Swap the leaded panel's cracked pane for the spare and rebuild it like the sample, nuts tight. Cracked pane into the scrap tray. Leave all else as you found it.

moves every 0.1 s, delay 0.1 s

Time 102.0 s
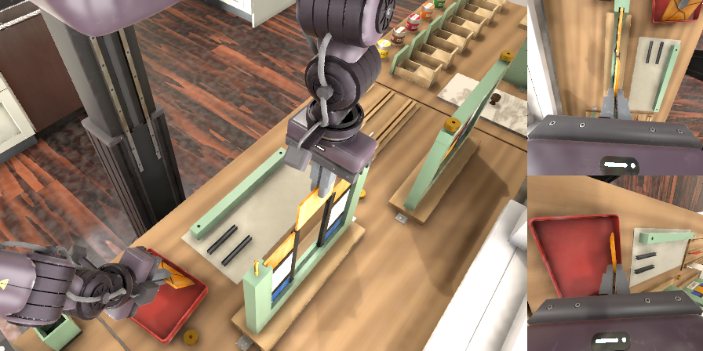C551 R454679332532581549544442568003e397555289 L523621340500600500425500566003e549519401

hold
hold
R499500501499500500521
hold
hold
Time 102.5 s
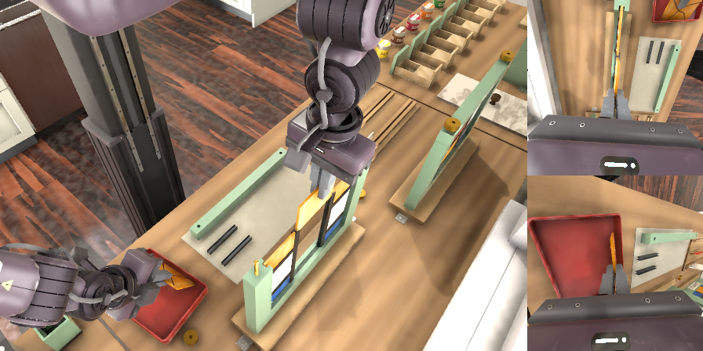C551 R454680332532582548544442568003e397555289 L523622340500600500425500566003e549519401

hold
hold
hold
R500499502500500500500
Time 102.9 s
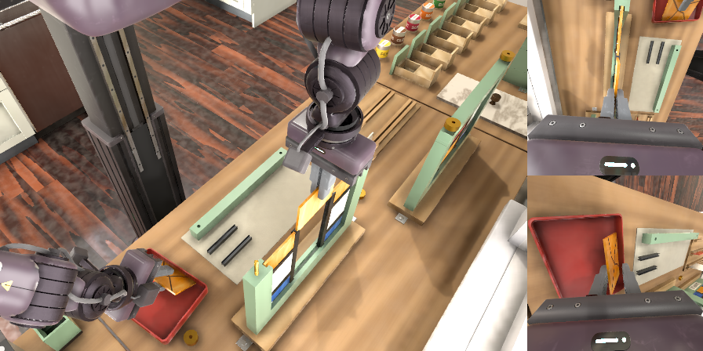C551 R454680332532582548544442569024e397556289 L523622340500600500425500566003e549519401

hold
R498499499 L500503502
R493500496 L500510502
R490503494 L500518501
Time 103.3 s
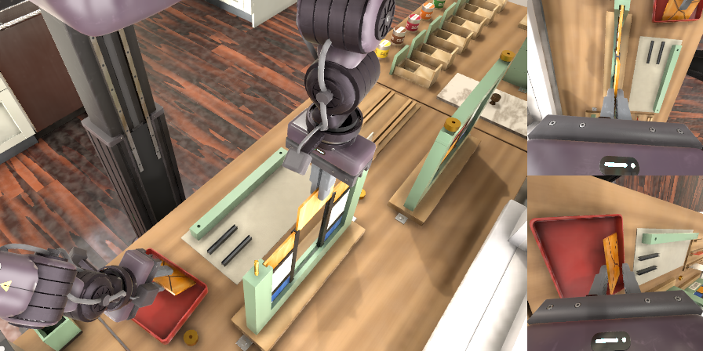C551 R452680331532582548544442569024e396555289 L523624340500600500425500566003e549520401

R490507493 L499524501
R492510493 L500527502
R495513495 L500528502
R495511495 L500528502e496516492
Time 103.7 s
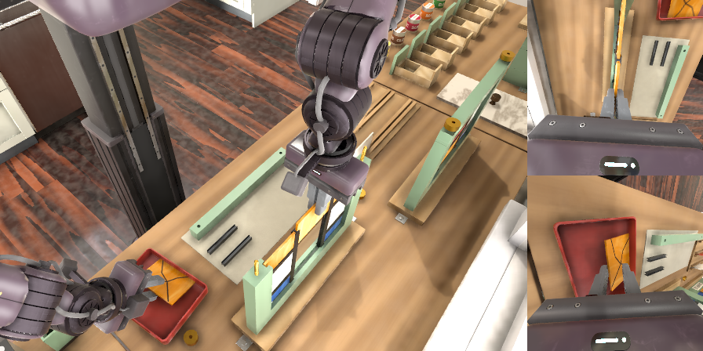C551 R449684328532582548544442568024e396556289 L523634340500600501425500566003e549525399

R494506492 L500528502e494515491
R495494493 L500527502
R497477497 L499527502
R502466503499504501500 L499527502
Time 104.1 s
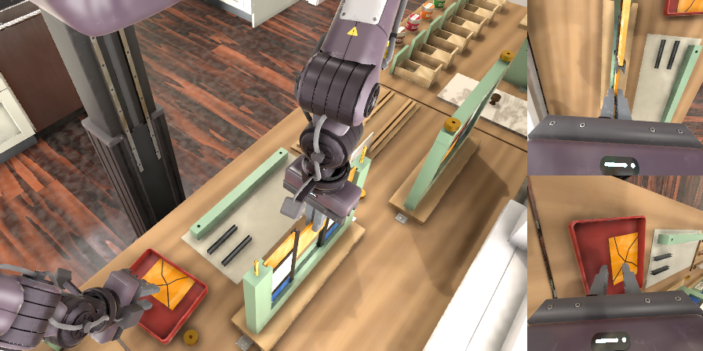C551 R447682325532582548544442569024e394554289 L523649340500600501425500566003e546535396

R507465508497510502500 L500527502
R513471512495517504500 L500526502
R518481516494524506500 L500523502
R521489519493529508500 L500519501
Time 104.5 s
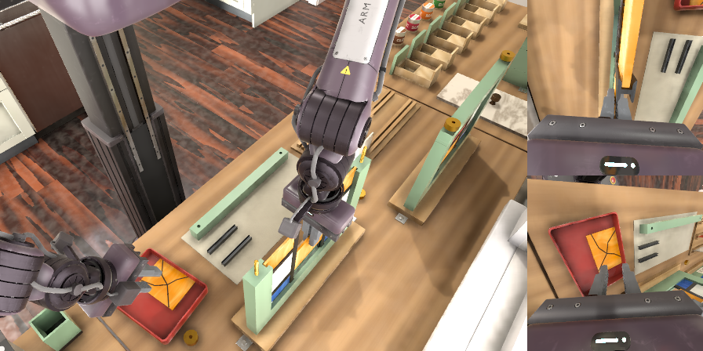C551 R452669329537587534564450558024e385548290 L523661340500600500424500566003e543543394

R522494520493532510500 L500514501
R522498521494533511500 L500508501
R521502521496533511500
R519506522497533511500e540530501
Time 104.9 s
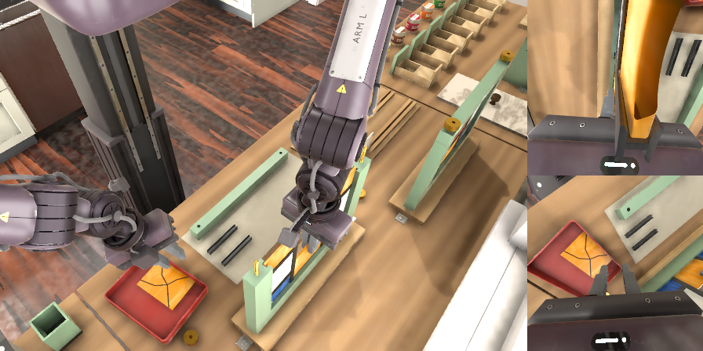C551 R462669338532594508592467522024e393557290 L523665340500600500425500566003e542546393

R519510522498533512500
R519512522500533512500
R518513523502533512500
R518514524503532511500
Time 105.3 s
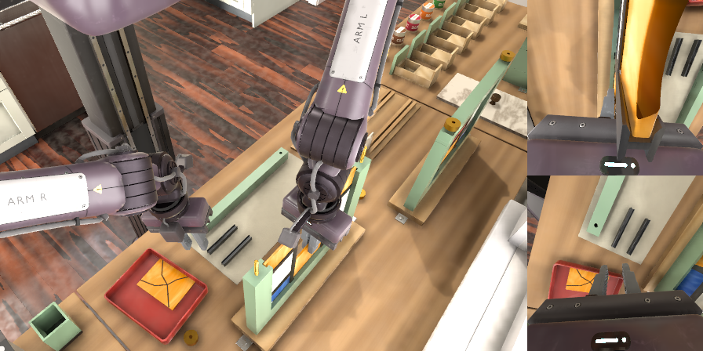C551 R471674348516599496595484474024e412574296 L523665340500600500425500566003e542546393

R517514524504532511500
R514512521504527509500
R510509515503519506500
R505505509502511503500
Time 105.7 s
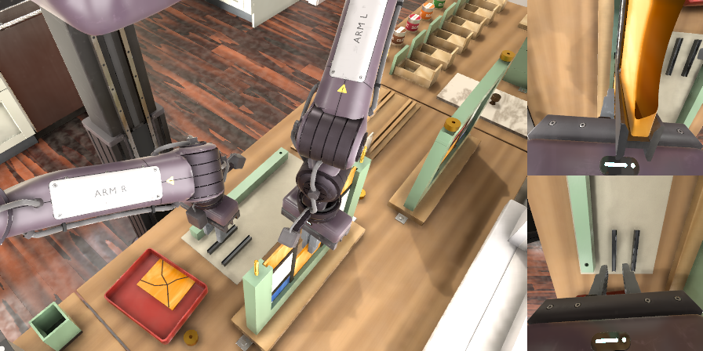C551 R477679356501600499579498438024e422586309 L523665340500600500425500566003e542546393

R501502504501505501500
hold
hold
hold
R500504501
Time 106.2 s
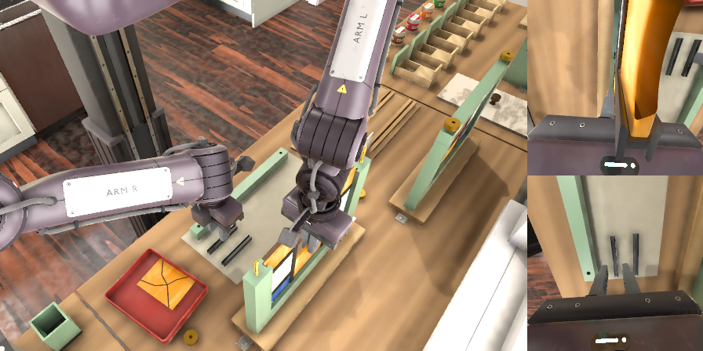C551 R478680357500600500576499435024e422587310 L523665340500600500425500566003e542546393

R500509501
R499516501
R500520501500499500500
R500517501
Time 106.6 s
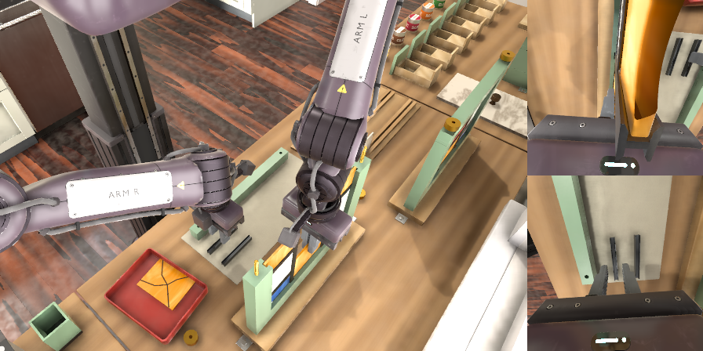C551 R478686357500600500576500435024e423588311 L523665340500600500425500566003e542546393

R500511501
R500506501
hold
R499499501
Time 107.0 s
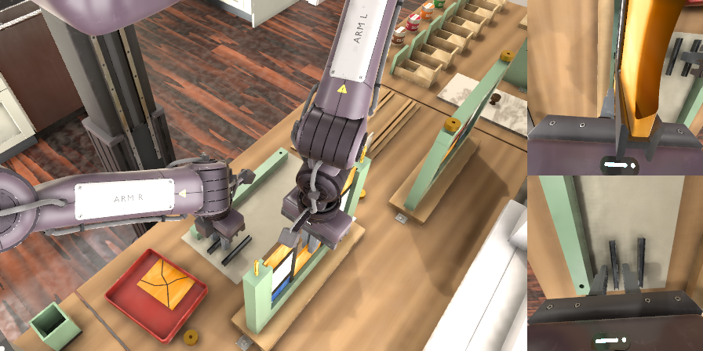C551 R478690357500600500577500436024e424589312 L523665340500600500425500566003e542546393

hold
R499499501500500500476 L499500501500500500525
hold
hold
R500500500
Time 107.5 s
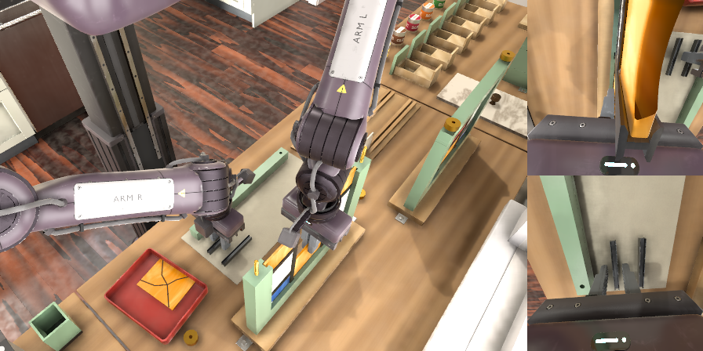C551 R478690357500600500577500436016e423589312 L523665340500600500425500566003e542546393

hold
L500499501
L500498501
L500491501
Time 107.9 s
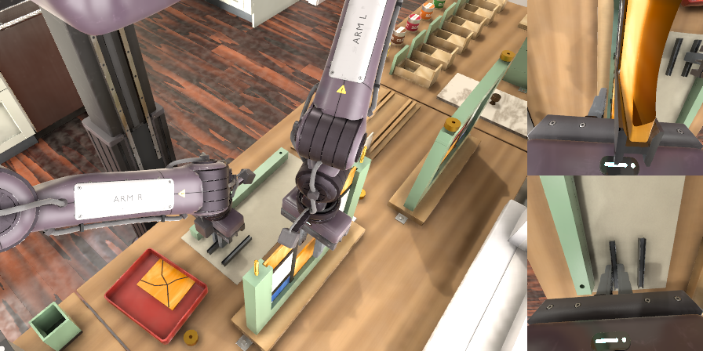C551 R478690357500600500577500436008e423589312 L523665340500600500425500566028e542546393

R500499501 L500482501e504487501
R500495501 L500470501e507479502
R499489501e502497496 L500459502e510473505
R499479501 L500453502e510471508
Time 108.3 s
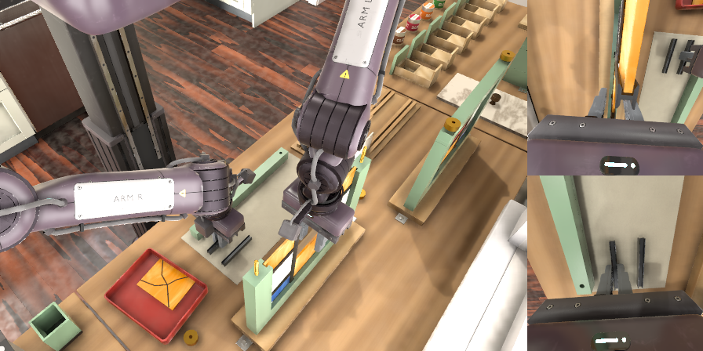C551 R478689357500600500577500436008e423588311 L523655340500600500425500566028e545537395

R500469501 L499451501e508471507
R506460498501500500500 L499451501e506471507
R513455495502500499500 L500453504e507472511
R519454492504500498500 L504463516e511477519
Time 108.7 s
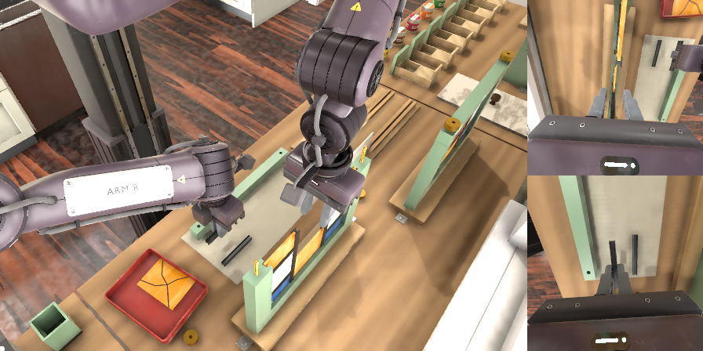C551 R480674356501600501577500436008e423585308 L523633341500600500425500566028e549524399

R524456490504500497500e515479482 L509476529e513483526
R527457489504501496500e522467476 L511489538e516490532
R527457490505501496500e523462474 L513501544e517497535
R527458489505500496500e520460476 L514509547e516501537
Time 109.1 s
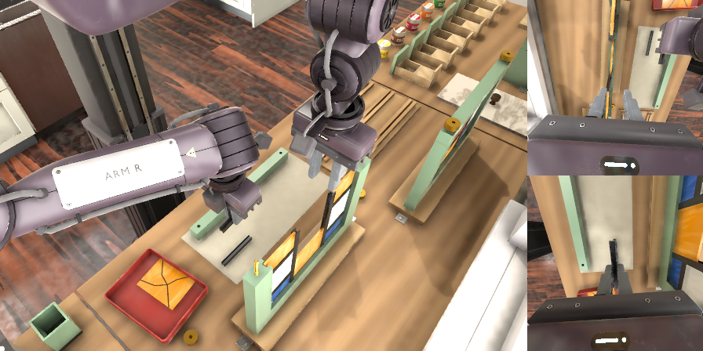C551 R491654351507599507576500435008e431573298 L527625353500600500425500566028e556519414

R527458488505500496500e518457480 L514513548e514503539
R528458488505500496500e515458483 L513517548e512508540
R528460488506500496500e511461487 L513521547e510518544
R530462487506500495500e508467491 L513523545e508526547
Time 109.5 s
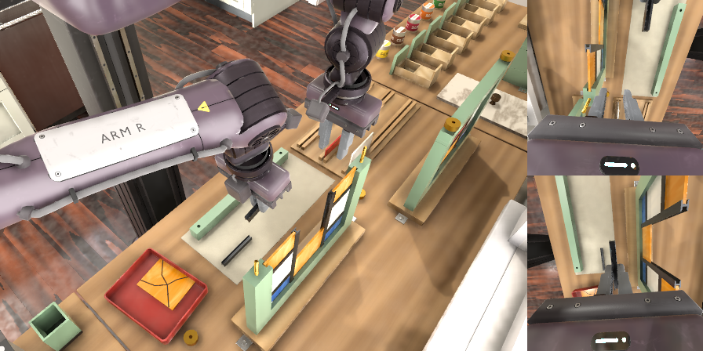C551 R503636346513598515576500435008e437554291 L533631374500600500425500566028e562523433

R532465485506500495500e505478495 L512525545e504525546
R531476486506500495500e504490498 L512528544e498524545
R528489487505501495500 L512529542e497521544
R518503491503501497500 L512528541e493519542
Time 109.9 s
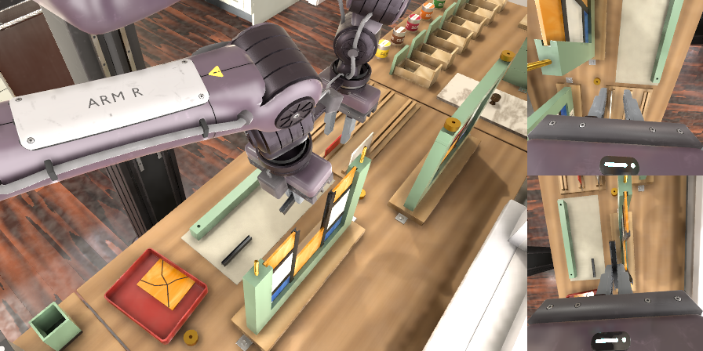C551 R517623340520595524576501435008e439548289 L539643394500600500425500566028e562533454

R507512496501500498500 L511528541e490517539
R501510499 L511529541e488515536
L511529542e487512532
L511528541
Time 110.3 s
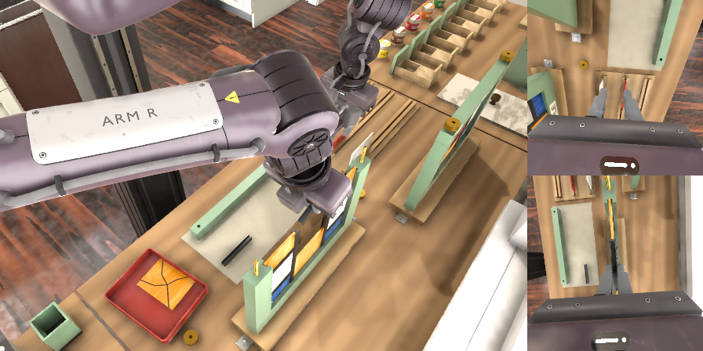C551 R522627338522594526576500435008e439550290 L545657412500600500425499566028e556540471

L511526538e488507524
L508520529
L505513519
L502505508
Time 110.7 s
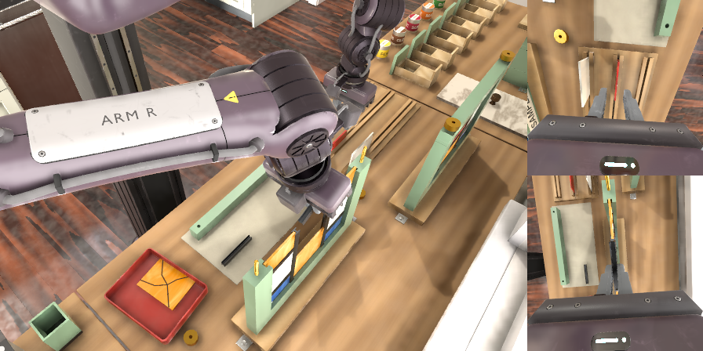C551 R521627338522594526576500435008e439550290 L550667427500600500425500566028e552542478

hold
L498499500
hold
hold
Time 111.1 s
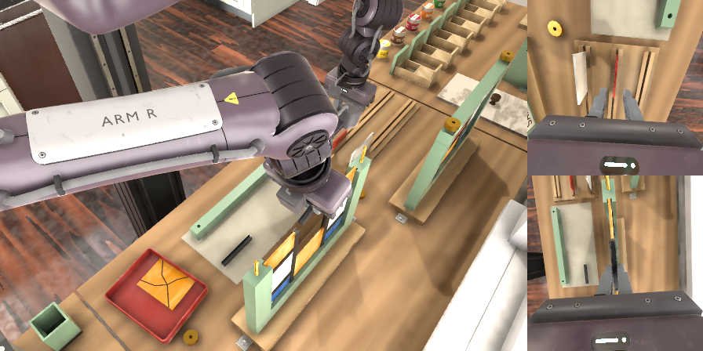C551 R521627338522594526576500435008e439550290 L550668429500600500425500566028e552542479

hold
R498499500 L497499499
R497499500
hold
L498499499
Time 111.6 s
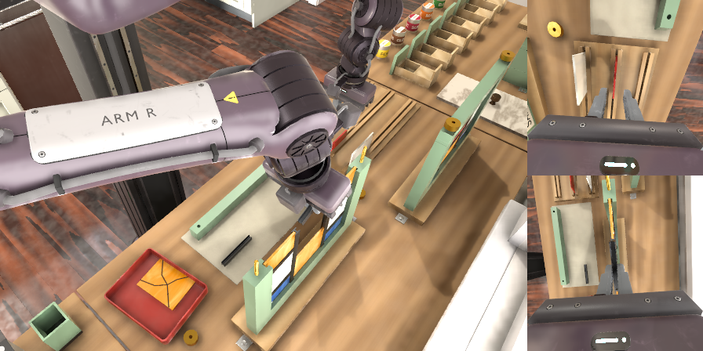C551 R521627338522594526576500435008e439550290 L550668428500600500425500566028e552542479

hold
hold
R498502500 L499504501
R498504500 L499510500
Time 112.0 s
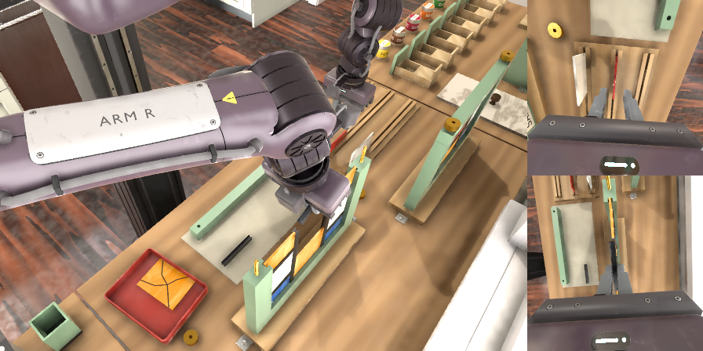C551 R521627338522594526576500435008e439550290 L550668428500600500425500566028e552542478

R499508500 L498517499
R499511499 L499523499
R498513500 L499526500
R499513500 L499525500
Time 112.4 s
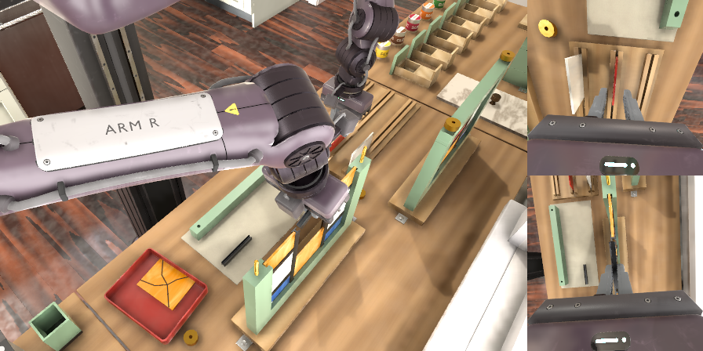C551 R521631338522594526576500435008e439552290 L550677428500600500424500566028e554548472

R498514500 L499519500
R498513500500500500500 L499511500
R498511500496500504500 L498504499499499500500
R498510500491500508500 L498501500
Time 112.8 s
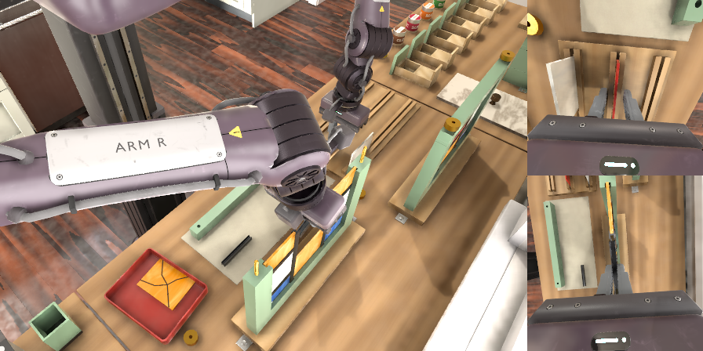C551 R521638338521595525576500435008e441554292 L550685428500600500424500565028e554552469

R499509500487500510500
R499509500487500511500
R499508500488500510500e536490520
R498506499490500508500e531487518
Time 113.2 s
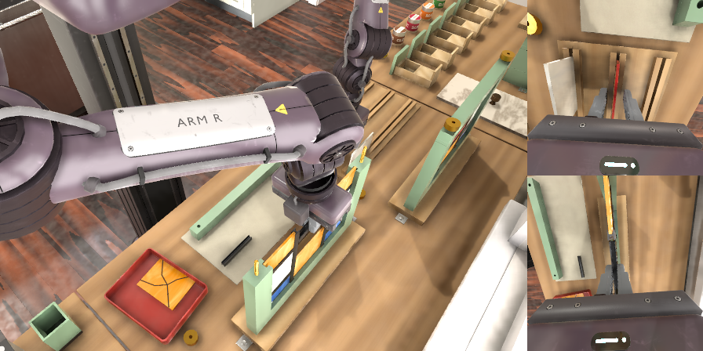C551 R521642338506600508576501435008e457552300 L550685428500600500424500565028e554552470

R498502499494500504500e519491512
R497500500
R497499500500500500500
hold
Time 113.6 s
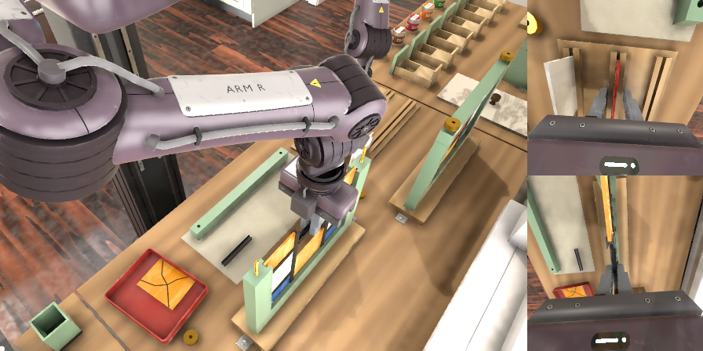C551 R521644338500600500576500435008e461550302 L550685428500600500424500565028e554552469

L499499500500500500472
hold
hold
hold
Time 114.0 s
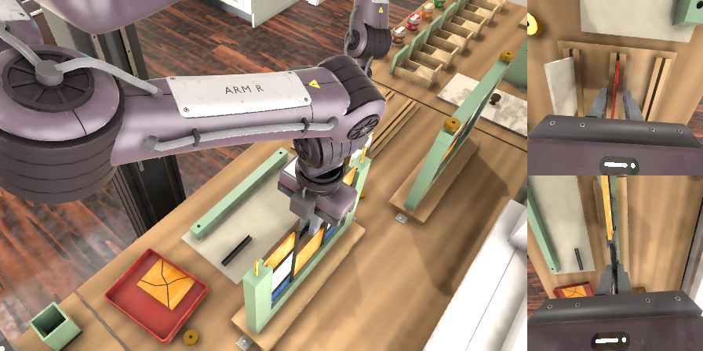C551 R521644338500600500576500435008e461550303 L550685428499600500424500565028e554552469

hold
hold
hold
hold
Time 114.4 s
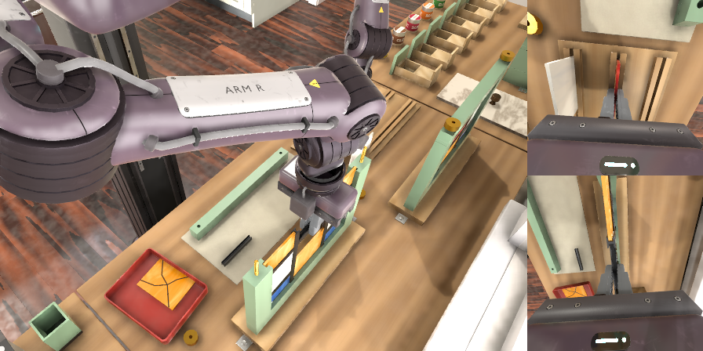C551 R521644338500600500576500435008e461550303 L550685428500600500424500565003e554552469

R499500500
R499506500
R498514500
R498521500
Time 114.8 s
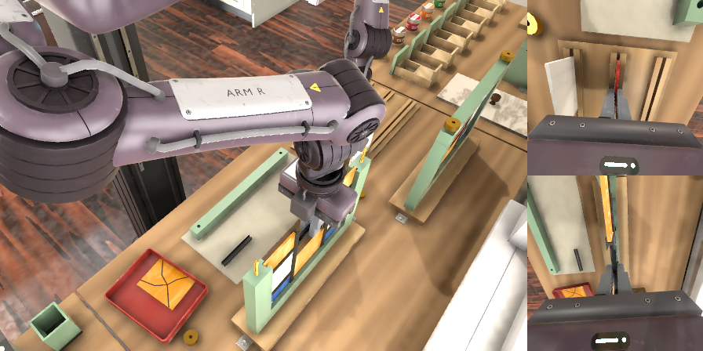C551 R521647338500600500576500435008e461551303 L550685428500600500424500565003e554552469

R498524500
R499524500
R498522500
R498516500
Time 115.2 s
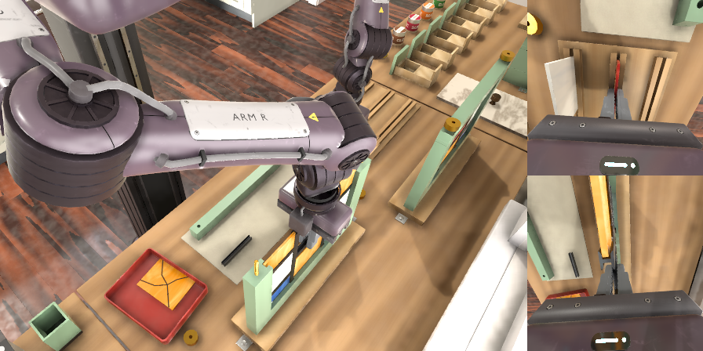C551 R521658338500600500576500435008e462557306 L550685428500600500424500565003e554552469

R498510500
R498504500
hold
hold
R499500500500500500520
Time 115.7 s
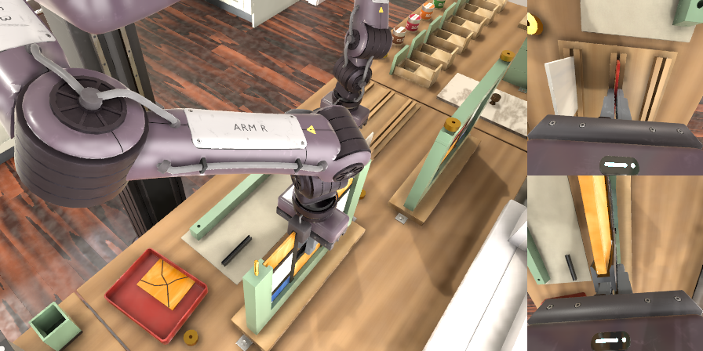C551 R521660338500600500576500435008e462558307 L550685428500600500424500565003e554552469

hold
hold
hold
R498500500
hold
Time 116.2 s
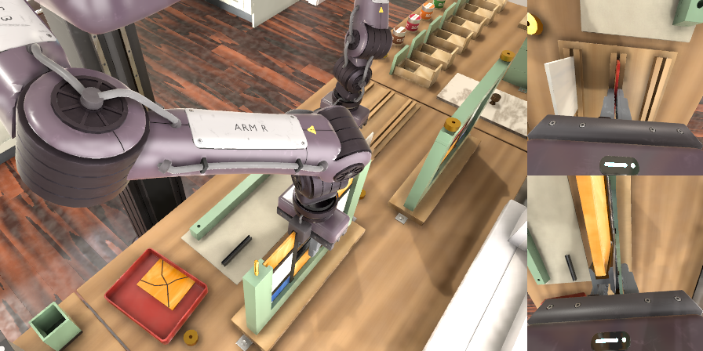C551 R521661338500600500576500435028e462558307 L550685428500600500424500565003e554552469

R498496500
R498490500
R499479500 L499493500
R499467500 L499482500501500499500
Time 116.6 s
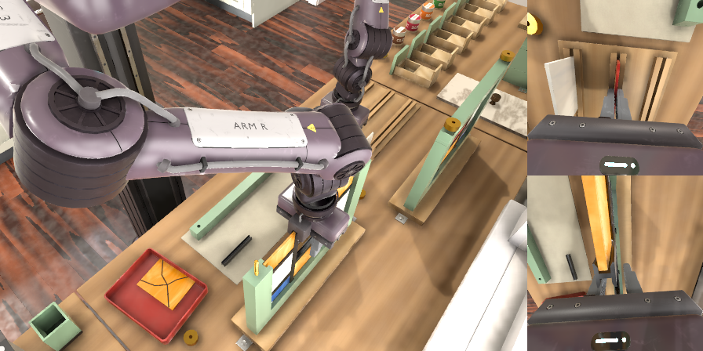C551 R521658338500600500576500435028e461556306 L550685428500600500424500565003e554551470

R499459500e501478491 L498470494e502484507
R498457500e505469492 L494461485
R498456499e505465493 L491459475
R498457499e503462494 L489462468
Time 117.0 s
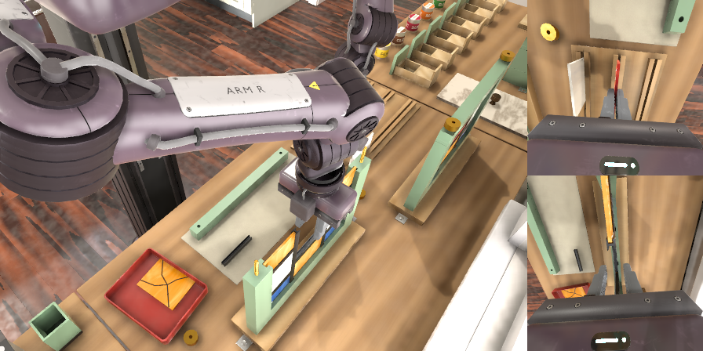C551 R521640338500600500576500435028e462543301 L548671424501600500424500565003e554544473

R494463501e500467495 L488466463
R486471504e496479494 L487469460
R477486508 L486469459
R469504511 L486469460
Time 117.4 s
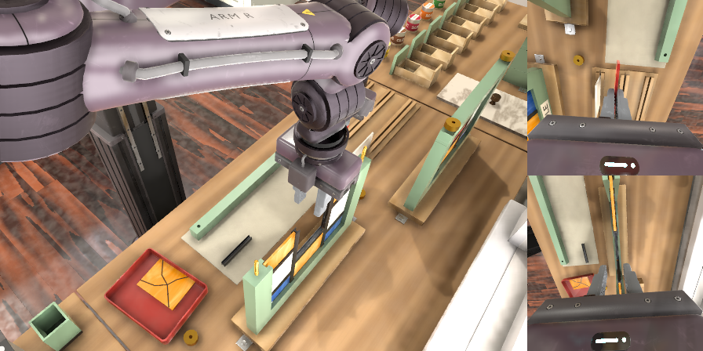C551 R517625339500600500576500435028e459534298 L543656407500600500424500565003e558543464

R466521512 L486470460
R468534511 L486471460
R472541510 L486471460e506493459
R477544509 L486471459e504491457
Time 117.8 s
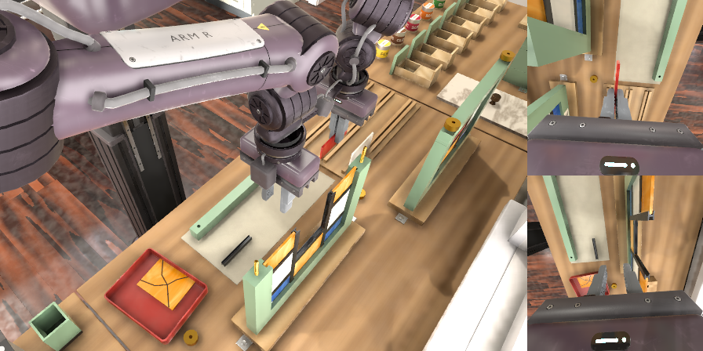C551 R504636344500600500576500435028e455542296 L538643389500600500424500565003e562541448

R480546507 L487472459e502489458
R481547506 L486473458e499483454
R481547506 L485474457e496476452
R482546506 L485475457e492476452
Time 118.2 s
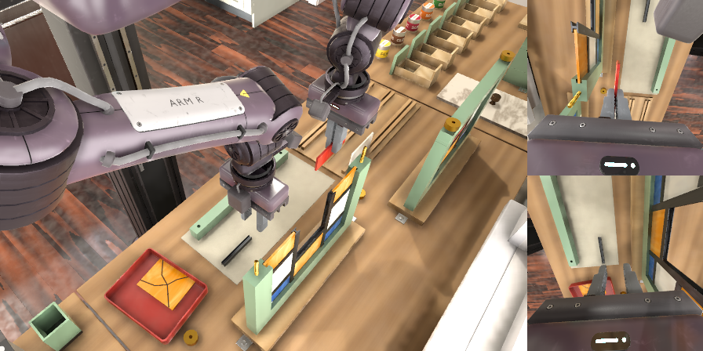C551 R495657347500600500576500435028e453554298 L532631370500600500424500565003e561533428

R482546506 L485478457e489477456
R483545507 L485481456e485478457
R486538506 L485487458499501500500e480479457
R490527503 L487496462e479489461
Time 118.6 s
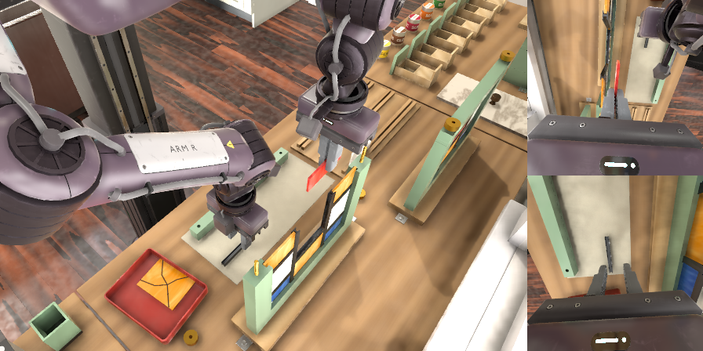C551 R488678349500600500576500435028e451564302 L526622351500600501424500565003e554523409

R494515502 L491505472e484502472
L495514486
L498513496
R500499502
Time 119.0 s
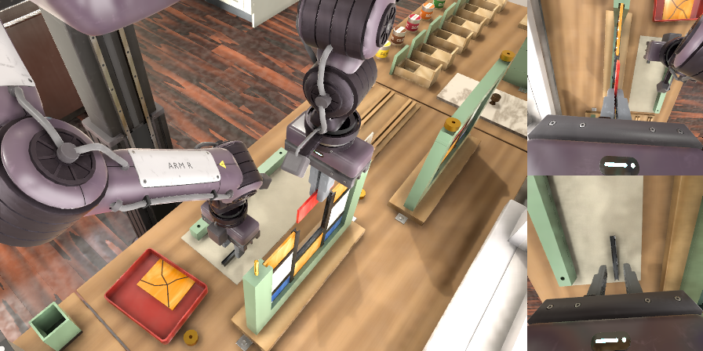C551 R486684350500600500576500435028e451566304 L523626340501600500424500566003e550525401

L500500502
hold
hold
hold
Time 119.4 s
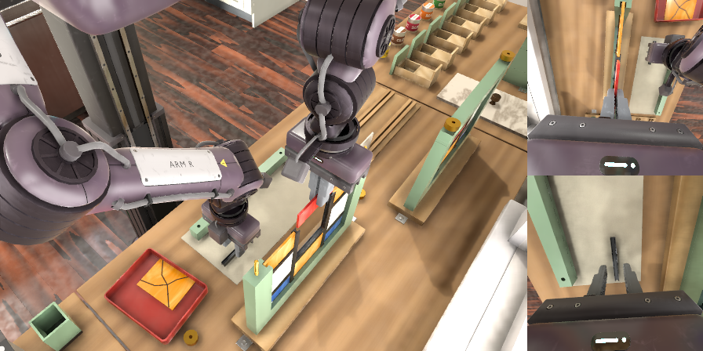C551 R486684350500600500576500435028e451567304 L523626340500600500425500566003e550525401

hold
R500500500
hold
hold
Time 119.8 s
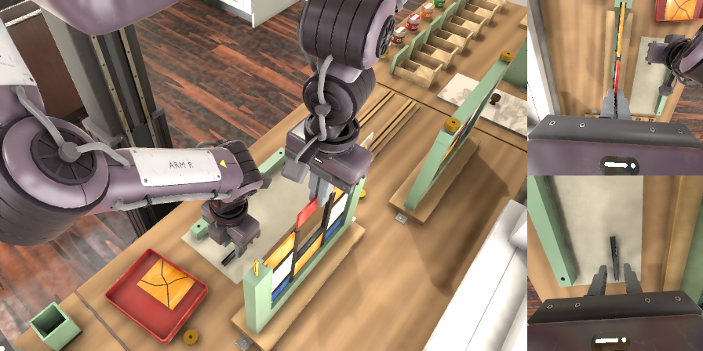C551 R486684350500600500576500435028e451567304 L523626340500600500425500566003e550525401

hold
R500505501 L500502501
R500511501 L500504501
R500513502 L499505501
